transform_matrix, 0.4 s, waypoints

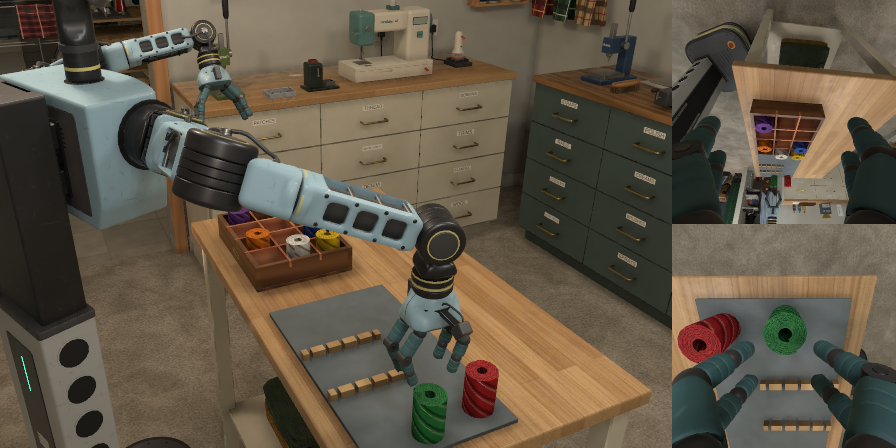R 174 -678 128, 1 1 -100, -92 38 0, 53, tips 18 -34 131, 19 35 131, -19 35 131, -19 -34 131. L 533 234 250, -14 -46 -88, 95 -30 0, 112, tips 19 66 131, 19 -66 131, -19 -66 131, -19 66 131. Base. Camera -504 -1116 748, 66 61 -44, 67 -74 0
right matrix: -0.382 -0.924 0.009 0.174 -0.924 0.382 0.011 -0.678 -0.013 -0.004 -1.000 0.128; gripper: 0.053; thumb: 0.018 -0.034 0.131; index: 0.019 0.035 0.131; middle: -0.019 0.035 0.131; ring: -0.019 -0.034 0.131
left matrix: 0.265 0.954 -0.143 0.533 0.836 -0.301 -0.459 0.234 -0.481 0.002 -0.877 0.250; gripper: 0.112; thumb: 0.019 0.066 0.131; index: 0.019 -0.066 0.131; middle: -0.019 -0.066 0.131; ring: -0.019 0.066 0.131
base: 0.000 0.000 0.000

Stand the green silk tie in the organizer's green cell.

right matrix: -0.388 -0.922 0.004 0.165 -0.922 0.388 0.000 -0.692 -0.002 -0.004 -1.000 0.124
left matrix: 0.273 0.951 -0.143 0.533 0.833 -0.308 -0.459 0.234 -0.480 0.006 -0.877 0.250
